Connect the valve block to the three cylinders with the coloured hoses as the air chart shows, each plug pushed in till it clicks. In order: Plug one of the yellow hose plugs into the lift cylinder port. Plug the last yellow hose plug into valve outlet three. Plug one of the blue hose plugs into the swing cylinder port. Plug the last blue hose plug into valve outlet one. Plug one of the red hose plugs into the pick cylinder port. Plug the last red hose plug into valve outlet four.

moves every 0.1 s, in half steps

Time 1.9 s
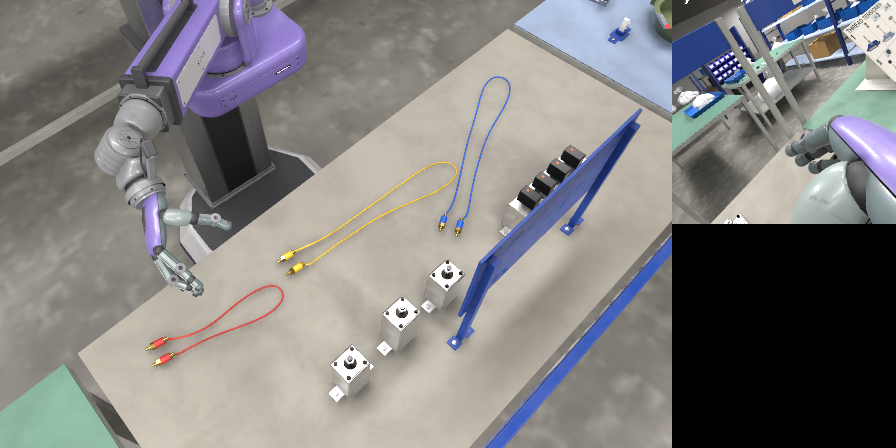C559 R440691352588541477472507404093t515490622i521603619m504605623r487605619l472601598e406676415

hold
Rm500499500
Ri498500500m500485501r500493502l500498501
Ri496500500m500461494r500464501l501481507
Ri495500500m501442477r501442485l504457503
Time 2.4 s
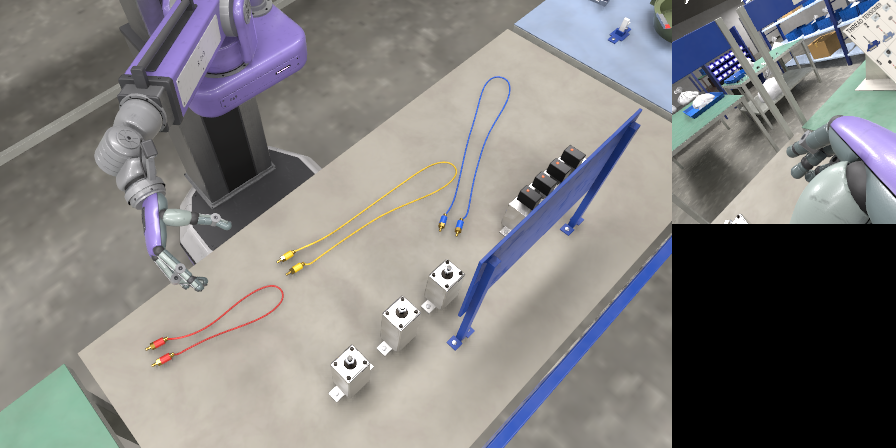C559 R440691352588541477472507404086t515490622i519603619m504579622r487584623l472591603e406676415

Rm502448466r503438464l509439482
Rm502470470r504461461l509451468
Ri499500500m501489483r503483471
Rm501497493r501496487l503492484
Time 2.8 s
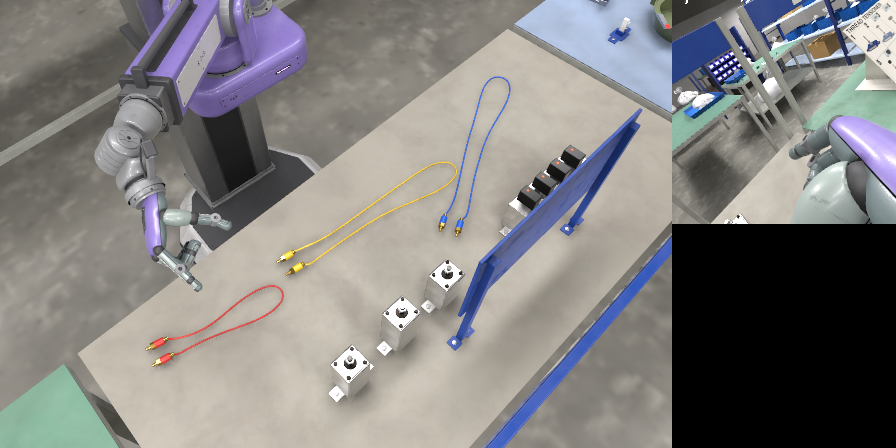C559 R440691352588541477472507404065t515490622i516603619m506537588r491532582l480534575e406676415

Rl502498494
R502500502r500500498
R514508503500496506500l501500498
R535522508503492516500
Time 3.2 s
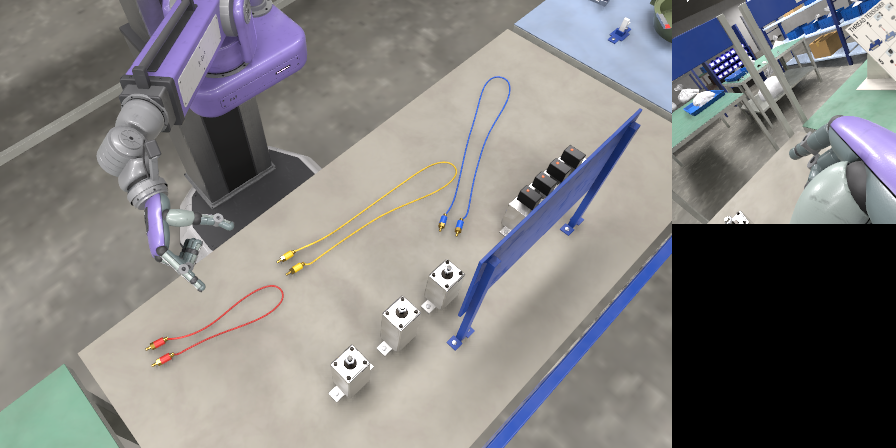C559 R442692352587544478473506404065t515490622i516603619m506537587r491532579l481532571e406676415

R559538515503486526500
R579552524504480536500
R596566533505474546500
R605574542505470556500
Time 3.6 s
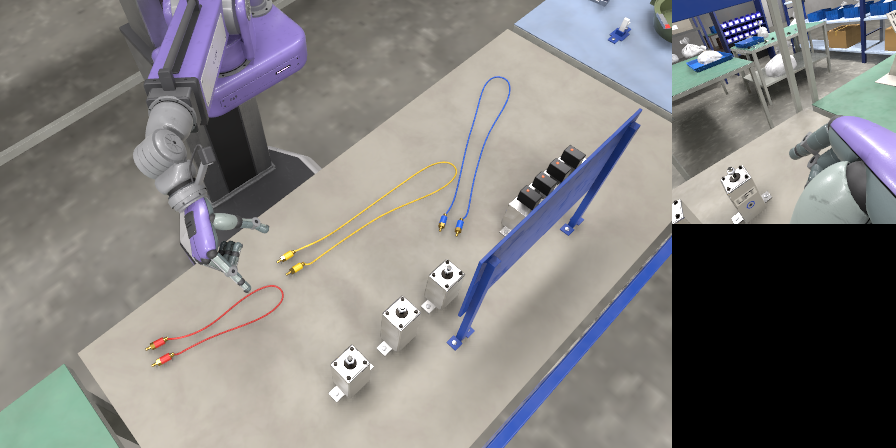C559 R456702356578562490484504401065t515490622i516603619m506537587r491532579l481532571e419677414

R609578550504466564500
R605576558500462568500
R602572564496460574500
R594562569492460577500
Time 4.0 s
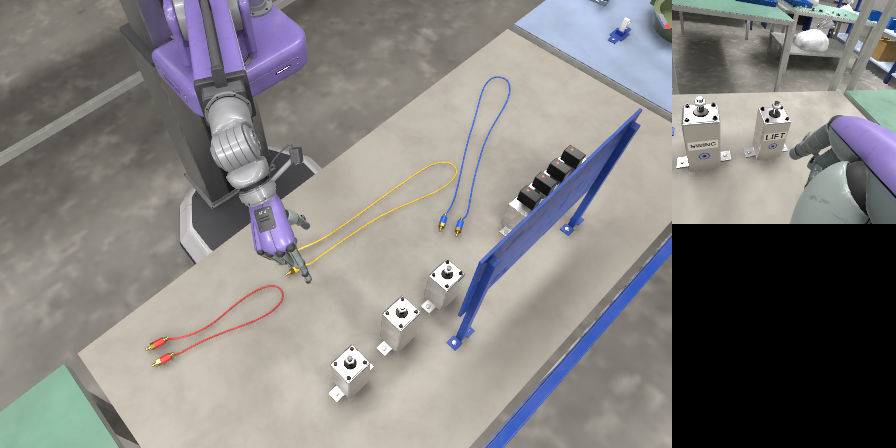C559 R478721370535594505511502401065t515490622i516603619m506537587r491532579l481532571e443679417

R584550569488458579500
R576536570482458577500
R570518566478460575500
R563502561476464571500
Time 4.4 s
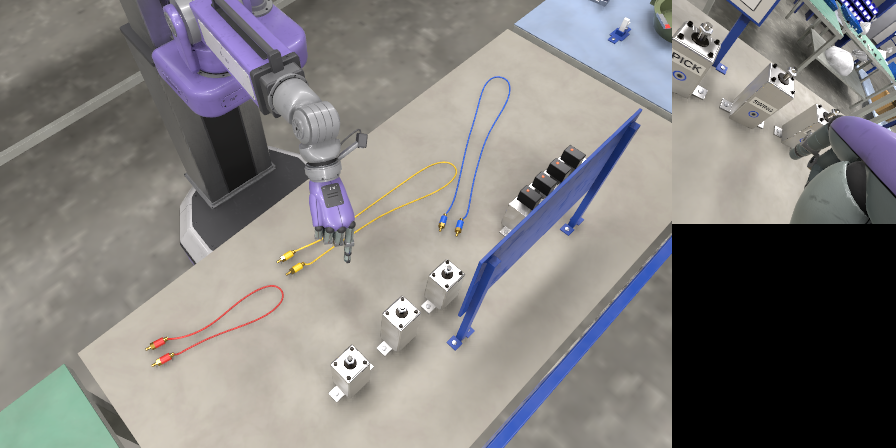C559 R491728383482598495537502407065t515490622i516603619m506537587r491532579l481532571e469681429

R559488555474468566500
R555478551473472558500
R549470545473476548500
R542468542476480539500
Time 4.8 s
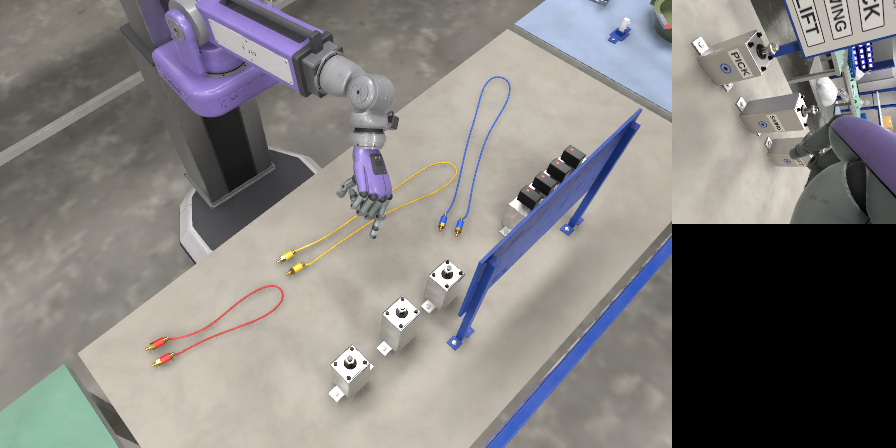C559 R500723391452584473552502414065t515490622i516603619m506537587r491532579l481532571e488682444

R534470534480484531500
R526476527483488523500
R515484515489492515500
R506492508
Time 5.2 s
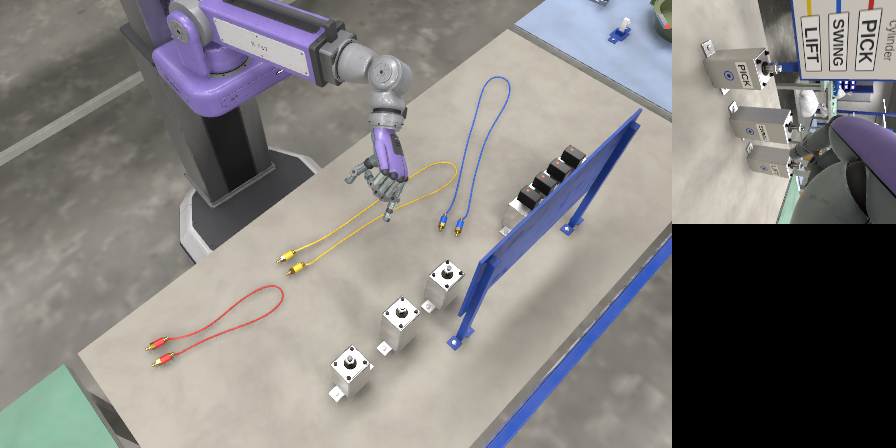C559 R506718397442570459559502419065t515490622i516603619m506537587r491532579l481532571e496683453

hold
R498498500500500500500
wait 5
R496498498
hold
hold
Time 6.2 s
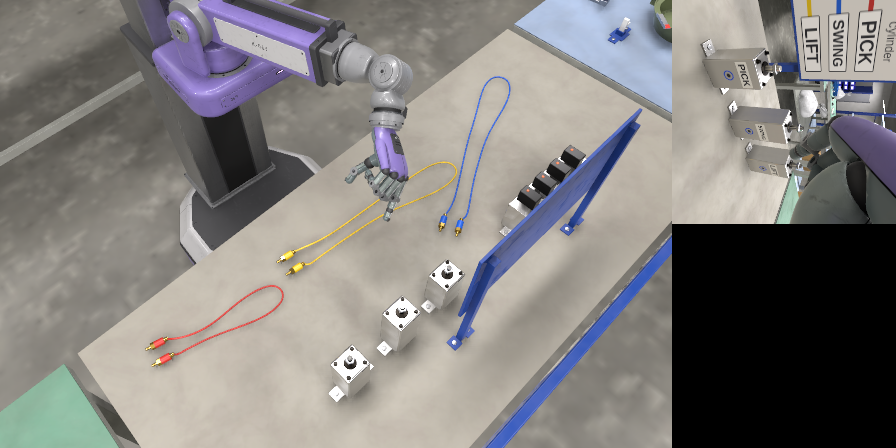C559 R506718397441570459559502419065t515490622i516603619m506537587r491532579l481532571e496682453

hold
R498496500
R498486500e500488500
R498470500e500470500
R498454500e500456500
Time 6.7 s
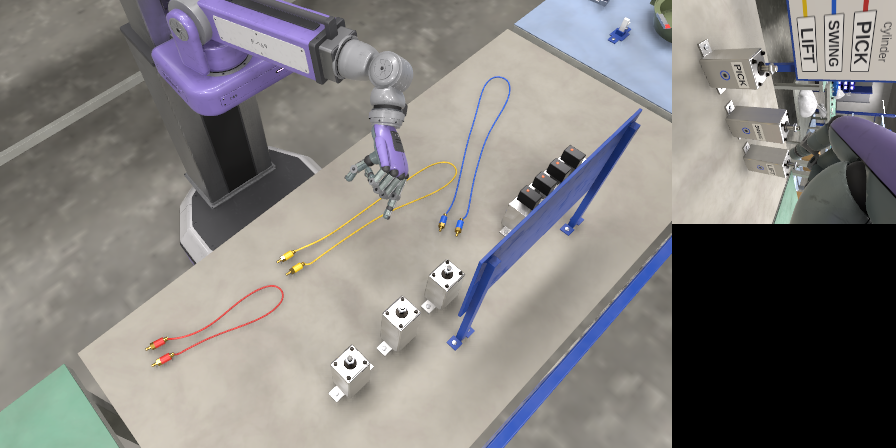C559 R506716397442570459559502419065t515490622i516603619m506537587r491532579l481532571e496680453

R498450500e500452500
R498456500e500458500
R498472500e500470500
hold
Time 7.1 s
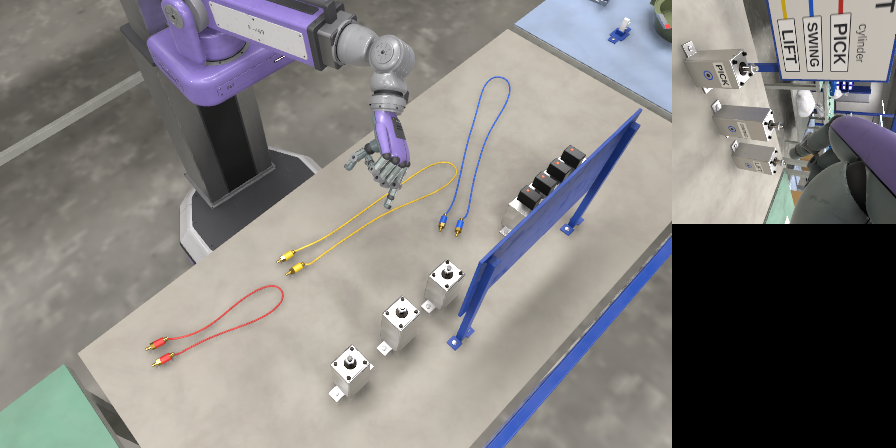C559 R506707397442570459559502419065t515490622i516603619m506537587r491532579l481532571e496671453

hold
hold
R498496500
hold
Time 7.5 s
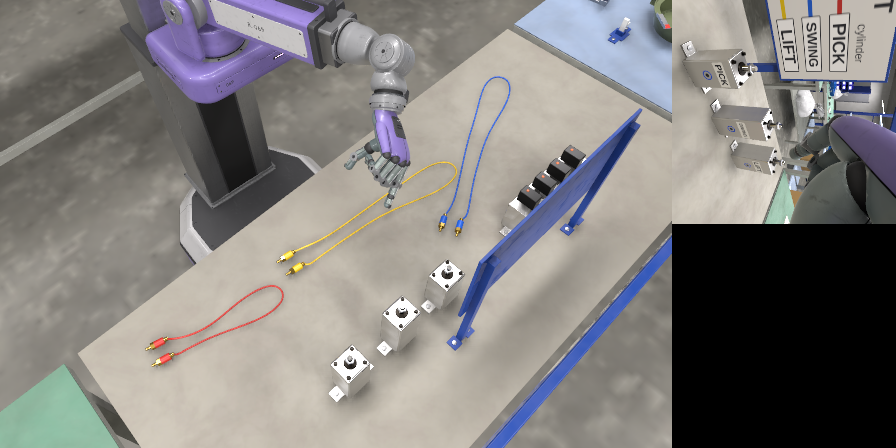C559 R506706397441570459559502419065t515490622i516603619m506537587r491532579l481532571e496671453

hold
B495494500
B486483500
B476471500
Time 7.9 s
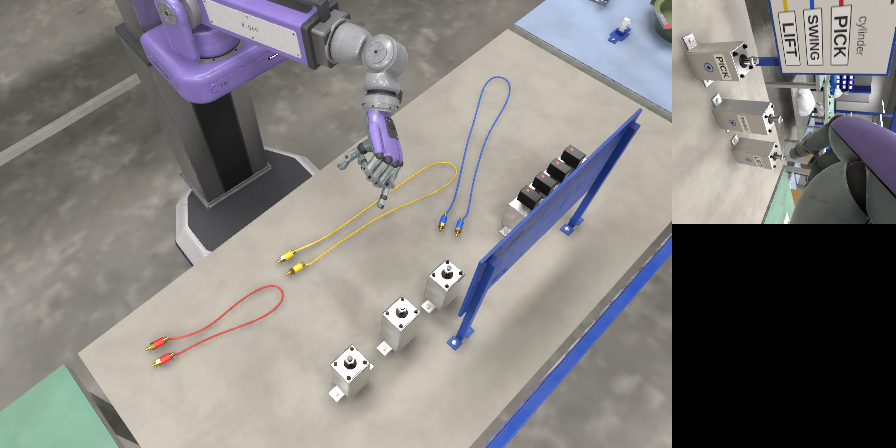C559 R500707397441570459559502419065t515490622i516603619m506537587r491532579l481532571e492671453

B469463500
B467460500
B468462500
B474469500
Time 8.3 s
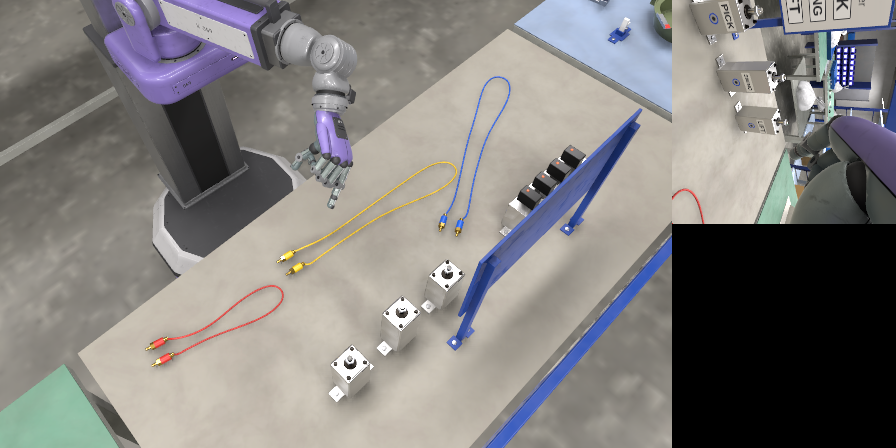C559 R478706397442570459559502419065t515490622i516603619m506537587r491532579l481532571e471671453

B484480500
hold
hold
hold
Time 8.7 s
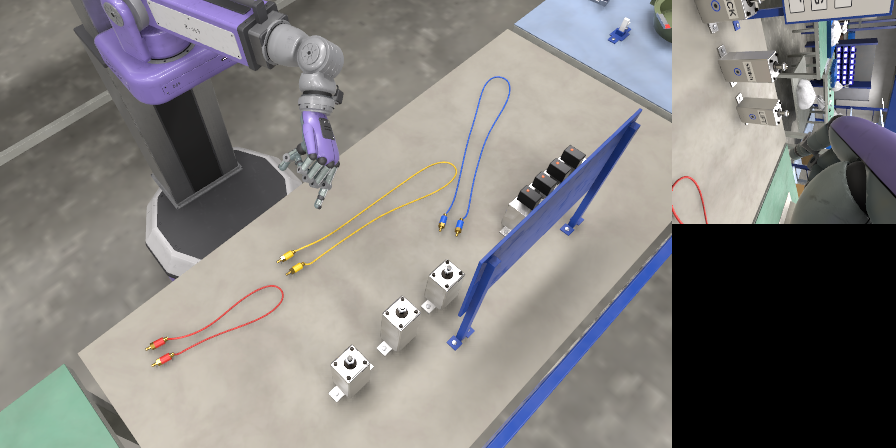C559 R474706397442570459559502419065t515490622i516603619m506537587r491532579l481532571e464671453

hold
hold
hold
hold
B500498500
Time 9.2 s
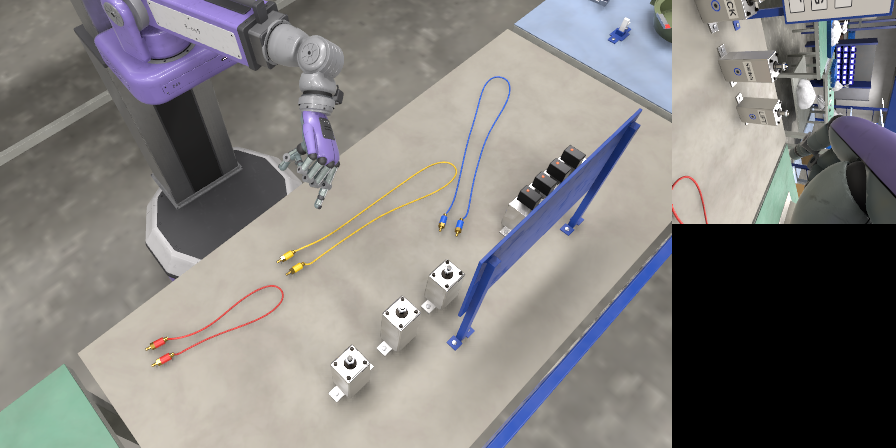C559 R474706397441570459559502419065t515490622i516603619m506537587r491532579l481532571e464671453

B501489500
B502475500
B503461500
B503450500
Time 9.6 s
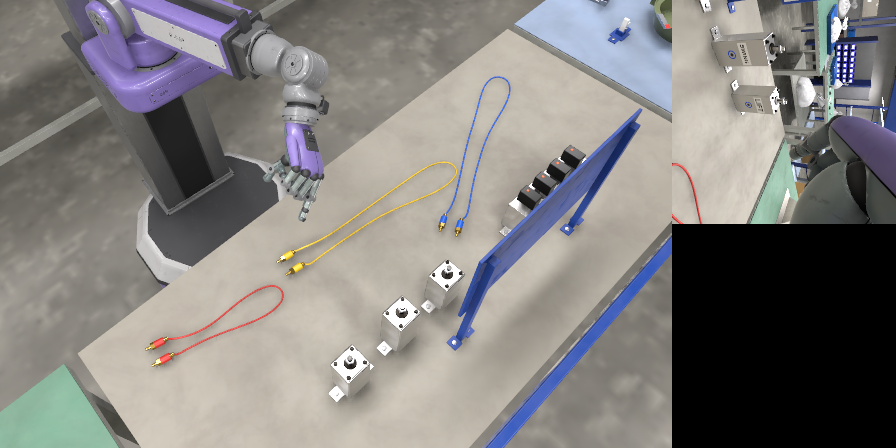C559 R465706388441570459559502419065t515490622i516603619m506537587r491532579l481532571e457671446

B503445500
B504444500
B504449500
B503457500
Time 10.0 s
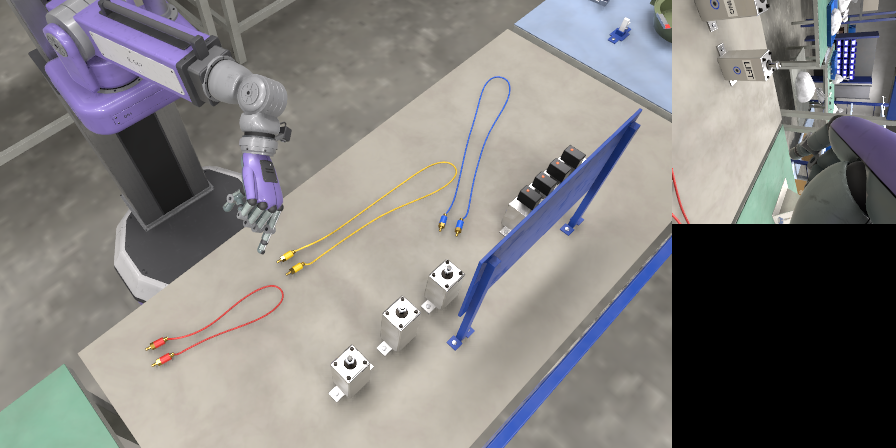C559 R448706372442570459559502419065t515490622i516603619m506537587r491532579l481532571e440671430

B502470500
B501485500
hold
hold
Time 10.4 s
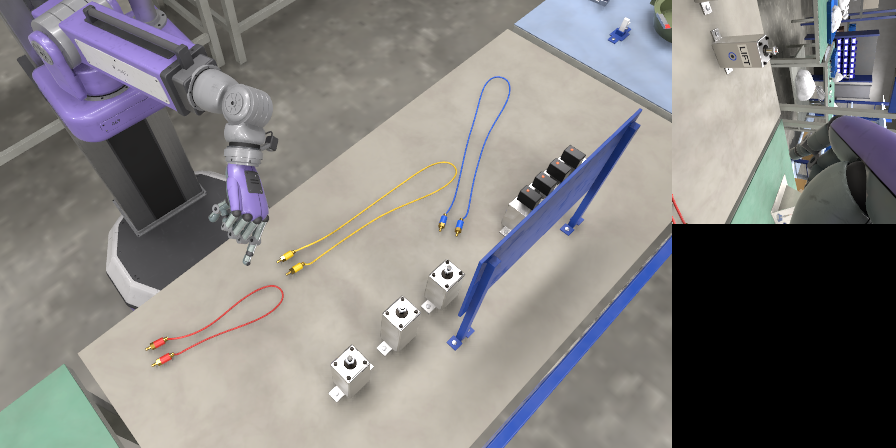C559 R444706369442570459559502419065t515490622i516603619m506537587r491532579l481532571e434671425

hold
hold
R513522517t500501500i500499500
R530546538t500505500i500496501
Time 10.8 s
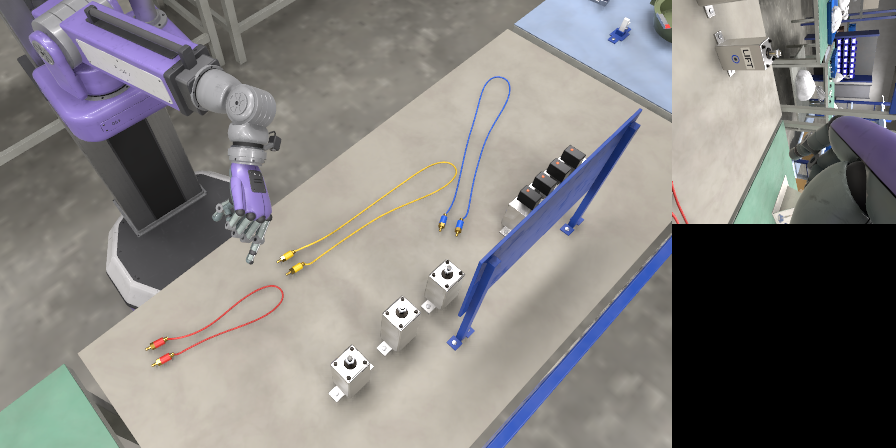C559 R446709371442570459559502419064t515491622i516602619m506537587r491532579l481532571e435672426

R543562554500498500500t500508500i500493502
R547566555t500510500i500491503
R547568555t500511500
R547568557502498500500t500511500i500494501
